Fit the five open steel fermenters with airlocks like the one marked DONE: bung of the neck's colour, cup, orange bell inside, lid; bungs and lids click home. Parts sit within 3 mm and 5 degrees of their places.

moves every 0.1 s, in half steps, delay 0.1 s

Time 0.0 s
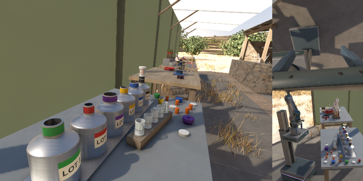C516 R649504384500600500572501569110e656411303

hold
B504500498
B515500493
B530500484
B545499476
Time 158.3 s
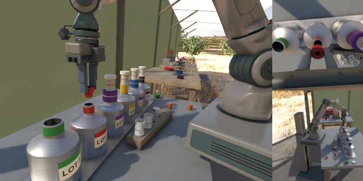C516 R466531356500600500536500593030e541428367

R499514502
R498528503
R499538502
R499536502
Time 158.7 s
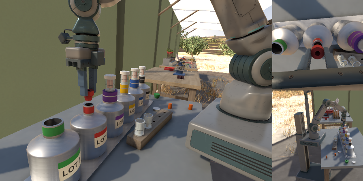C516 R466535356501600500536500593030e540429367

R500532500
R500526500
R500524500
R500526500
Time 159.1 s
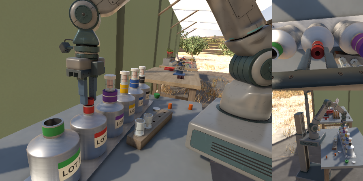C516 R466541356501600500536500593030e537431367

R500530500
R498538499
R498542499500500500500
hold
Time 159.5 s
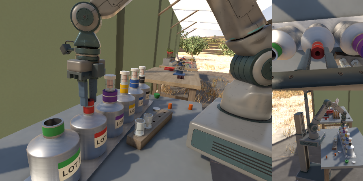C516 R466542356499600500536500593031e536432367

R500536500
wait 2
R500522500
R500508500
R500502500
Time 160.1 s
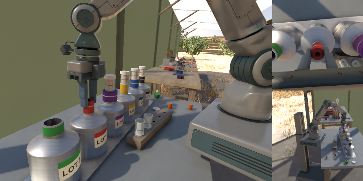C516 R466542356499600500536500593030e536432367

R500496500
hold
hold
R500500500500500500500
hold
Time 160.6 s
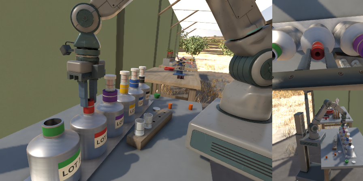C516 R466542356499600500536500593030e536432367

hold
hold
R500500500500500500517
hold
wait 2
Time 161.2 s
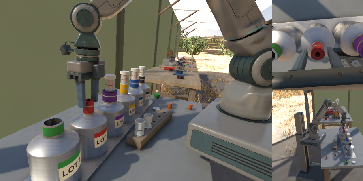C516 R466542356499600500536500593047e536431367

R502498501
R504476501
R508450499
R541444499501492498500
R581462499500484497500
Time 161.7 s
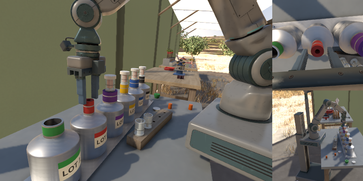C516 R467538356499600500536500593047e539429367

R608490506498478499500
R612510517500478500509
R609526532500478500500
R603534543501476498500
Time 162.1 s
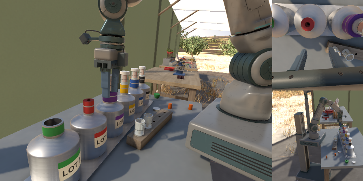C516 R485534357500600500523500597056e553421369

R594540558501476498500
R584544568501476498500
R572548577500478500500
R564552581498478499500
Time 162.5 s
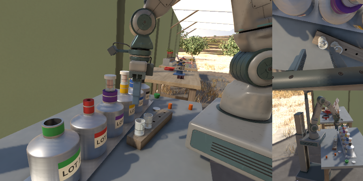C516 R504542368500600500507500600056e562417373

R549550572500482500500
R532546554501486498500
R517532530
hold
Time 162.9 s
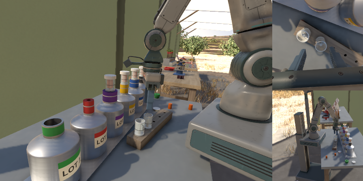C516 R515551382500600500494500600056e561418379

R502502501500500500500
hold
hold
R499518502
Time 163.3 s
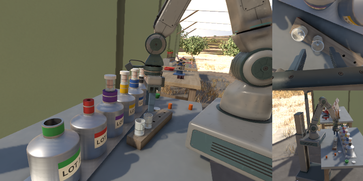C516 R516553383500600500493500600056e559418380

R499538502
R498552499
R498552499
R500546500
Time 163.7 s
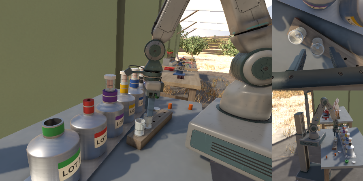C516 R515559383500600500493500600056e553421381

R502536501
R500520500
hold
R500500500
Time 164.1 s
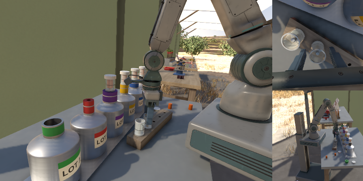C516 R516567383500600500493500600056e546426382

R500500500500500500476
hold
hold
hold
